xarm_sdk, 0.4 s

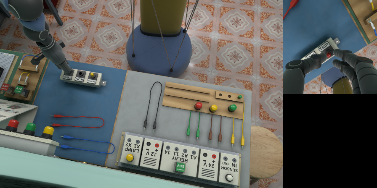R 602 -409 94, 0 0 -100, -71 -70 0, 15, tips 0 -19 176, 15 18 178, -15 18 178. Base. Camera 1008 -26 949, -34 -5 -94, -9 100 -2
arm.set_servo_cartesian([602.3, -408.9, 94.5, -179.9, 0.2, -45.4])
arm.set_gripper_position(84)
arm.move_thumb(0.0, -19.3, 176.4)
arm.move_index(15.2, 18.1, 177.7)
arm.move_middle(-15.2, 18.3, 177.7)
base.move(0.0, 0.0, 0.0)

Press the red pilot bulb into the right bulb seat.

arm.set_servo_cartesian([591.3, -419.2, 91.5, -180.0, 0.2, -45.3])
arm.set_gripper_position(86)
arm.move_thumb(0.0, -19.4, 176.4)
arm.move_index(15.2, 17.9, 177.7)
arm.move_middle(-15.2, 18.1, 177.7)
base.move(-0.1, 0.0, 0.0)
